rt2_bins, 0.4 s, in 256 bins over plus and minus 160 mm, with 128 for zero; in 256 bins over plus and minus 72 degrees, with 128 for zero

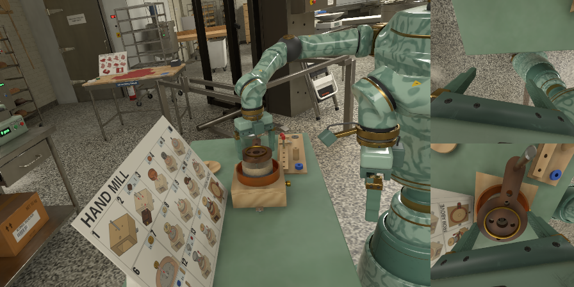R 527 -40 159, 0 -1 -100, -95 -31 0, 101. L 334 331 219, 0 0 -100, -39 -92 0, 108. Base. Camera 582 825 598, 8 -91 -41, -99 -2 -14

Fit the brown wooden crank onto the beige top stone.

0 128 128 120 128 128 128 46 128 128 128 128 128 128 4 128 128 128
